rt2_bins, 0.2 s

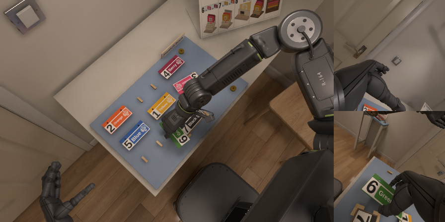R 437 -2 85, -7 -3 -100, 19 98 -5, 33, tips 12 8 105, 13 70 105, 5 37 57, -9 34 51, -18 33 46. L 506 290 340, 25 -97 1, -97 -25 1, 81, tips 13 10 103, 18 -89 104, 3 -89 105, -11 -90 102, -24 -88 86. Camera 342 179 868, 20 -26 -94, -74 -67 3

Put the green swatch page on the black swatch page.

0 127 122 128 129 126 99 197 128 128 128 128 128 128 128 128 128 128 128 128 128 128 128 128 128 128 128 128 128 0 128 128 128 128 128 128 128 128 128 128 128 128 128 128 128
